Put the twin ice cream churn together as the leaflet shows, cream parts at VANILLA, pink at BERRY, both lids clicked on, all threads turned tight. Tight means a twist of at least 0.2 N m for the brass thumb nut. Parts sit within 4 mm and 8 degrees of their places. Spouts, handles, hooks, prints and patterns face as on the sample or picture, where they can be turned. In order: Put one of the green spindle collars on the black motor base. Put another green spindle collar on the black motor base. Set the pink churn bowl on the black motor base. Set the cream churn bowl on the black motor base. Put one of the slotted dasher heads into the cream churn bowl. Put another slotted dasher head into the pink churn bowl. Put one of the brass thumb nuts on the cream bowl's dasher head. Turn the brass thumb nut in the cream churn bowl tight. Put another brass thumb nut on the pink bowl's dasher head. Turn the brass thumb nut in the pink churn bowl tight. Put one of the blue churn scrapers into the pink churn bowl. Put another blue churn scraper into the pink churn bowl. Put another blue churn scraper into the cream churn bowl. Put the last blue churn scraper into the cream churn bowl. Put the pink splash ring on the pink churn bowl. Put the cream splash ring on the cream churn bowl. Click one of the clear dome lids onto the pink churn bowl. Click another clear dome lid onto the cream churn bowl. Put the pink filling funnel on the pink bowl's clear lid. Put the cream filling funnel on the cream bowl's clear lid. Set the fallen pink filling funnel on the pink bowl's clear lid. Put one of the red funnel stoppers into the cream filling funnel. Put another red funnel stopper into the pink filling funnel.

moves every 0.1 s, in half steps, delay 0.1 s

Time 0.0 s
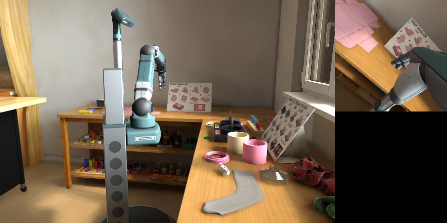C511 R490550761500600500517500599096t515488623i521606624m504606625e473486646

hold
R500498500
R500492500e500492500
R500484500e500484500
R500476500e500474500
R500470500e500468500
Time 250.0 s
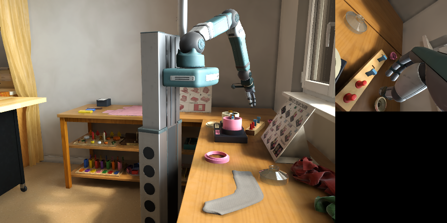C511 R637569671521598493545497589026t515527624i521567625m504567625e584444611

R499498499 B518501529
B512501517
R503500497 B505501508
hold
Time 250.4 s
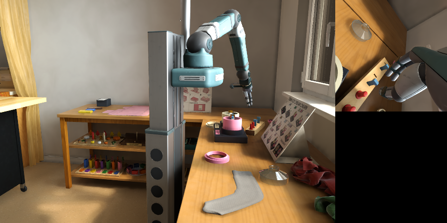C511 R636569675521598494540497592026t515527624i521567625m504567625e586444612

R497500500
hold
hold
hold
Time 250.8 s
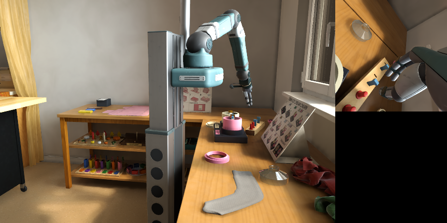C511 R635569675521598494540497592026t515527624i521567625m504567625e586444613

hold
hold
hold
R516520509500504503500 B500500500
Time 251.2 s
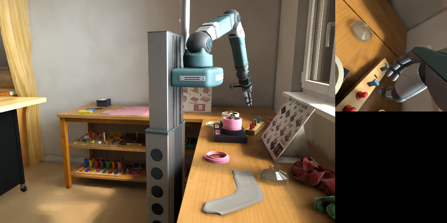C511 R635569676521598494540497592026t515527624i521567625m504567625e585444613

R535542521502510507500
R553560531502514510500
R560570535502516510500
R551562530503514508500
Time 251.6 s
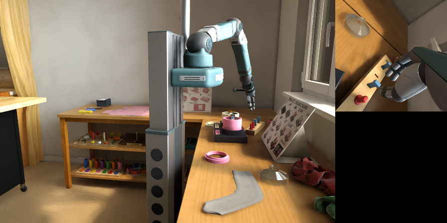C511 R645581682514599493548499588026t515527624i521567625m504567625e591460616

R537546522503512506500
R520522513502506504500
hold
hold
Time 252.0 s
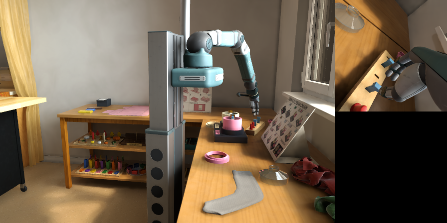C511 R650587685510599493553501585026t515527624i521567625m504567625e593470616

R499500499501500499500
hold
hold
R501514499
